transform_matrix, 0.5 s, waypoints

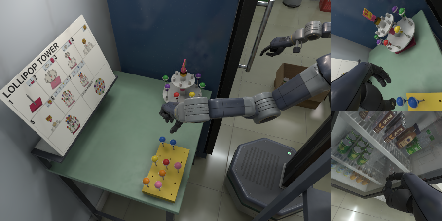R 261 -310 856, -2 -21 -98, 100 -7 0, 0, tips 33 78 95, 29 110 122, 6 40 64, -10 37 59, -22 38 55. L 523 417 953, 23 22 -95, -61 79 4, 34, tips 14 -22 125, 24 -71 125, 6 -71 125, -10 -40 66, -21 -39 60. Base. Camera 303 864 1652, 30 -55 -78, -89 -46 -1
right matrix: 0.070 0.997 -0.018 0.261 0.976 -0.072 -0.207 -0.310 -0.208 -0.003 -0.978 0.856; gripper: 0.000; thumb: 0.033 0.078 0.095; index: 0.029 0.110 0.122; middle: 0.006 0.040 0.064; ring: -0.010 0.037 0.059; little: -0.022 0.038 0.055
left matrix: -0.760 -0.609 0.228 0.523 -0.569 0.793 0.219 0.417 -0.314 0.037 -0.949 0.953; gripper: 0.034; thumb: 0.014 -0.022 0.125; index: 0.024 -0.071 0.125; middle: 0.006 -0.071 0.125; ring: -0.010 -0.040 0.066; little: -0.021 -0.039 0.060
base: 0.000 0.000 0.000

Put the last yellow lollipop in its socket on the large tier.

right matrix: 0.070 0.997 -0.017 0.261 0.976 -0.072 -0.207 -0.310 -0.207 -0.002 -0.978 0.856; index: 0.028 0.109 0.122; middle: 0.006 0.041 0.064
left matrix: -0.774 -0.634 -0.018 0.537 -0.596 0.717 0.362 0.526 -0.217 0.291 -0.932 0.912; thumb: 0.015 -0.022 0.125
base: 0.000 0.000 0.001
